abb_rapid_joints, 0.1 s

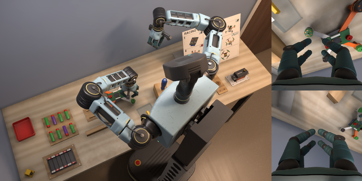R joints 91 68 -78 115 -84 102 132, 422 -280 270, 0 0 -100, -11 99 0, 5, tips 19 -11 131, 19 10 131, -19 10 131, -19 -11 131. L joints 104 11 -121 109 -87 57 133, 368 -11 100, 4 -4 -100, 77 64 0, 26, tips 19 21 131, 19 -21 131, -19 -22 131, -19 21 131. Torso joints 731. Base. Camera -140 521 1477, 31 -36 -88, -72 -69 3
T_ROB_R: MoveAbsJ [90.7,68.0,-77.5,115.1,-84.3,101.6,131.5], vmax, fine, tool0;
T_ROB_R: g_MoveTo 5.1;
T_ROB_R: Set_thumb [18.9,-10.8,130.8];
T_ROB_R: Set_index [18.6,10.5,131.1];
T_ROB_R: Set_middle [-18.6,10.4,131.0];
T_ROB_R: Set_ring [-18.6,-10.7,131.1];
T_ROB_L: MoveAbsJ [104.4,10.9,-120.8,108.6,-87.1,56.9,133.2], vmax, fine, tool0;
T_ROB_L: g_MoveTo 26.3;
T_ROB_L: Set_thumb [18.8,21.2,131.3];
T_ROB_L: Set_index [18.6,-21.3,131.2];
T_ROB_L: Set_middle [-18.6,-21.6,130.9];
T_ROB_L: Set_ring [-18.6,21.5,131.4];
Set_torso [730.9];
Set_base [0.0,0.0,0.0];

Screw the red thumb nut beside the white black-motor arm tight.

T_ROB_R: g_MoveTo 5.7;
T_ROB_R: Set_thumb [18.9,-10.9,130.8];
T_ROB_R: Set_index [18.6,10.8,131.2];
T_ROB_R: Set_middle [-18.6,10.1,131.7];
T_ROB_R: Set_ring [-18.6,-10.3,131.7];
T_ROB_L: MoveAbsJ [105.0,10.3,-122.7,103.9,-89.7,54.1,150.5], vmax, fine, tool0;
T_ROB_L: g_MoveTo 26.4;
T_ROB_L: Set_thumb [18.8,21.3,131.2];
T_ROB_L: Set_index [18.6,-21.5,131.1];
T_ROB_L: Set_middle [-18.6,-21.8,130.9];
T_ROB_L: Set_ring [-18.6,21.7,131.4];
Set_base [-0.1,0.3,0.0];
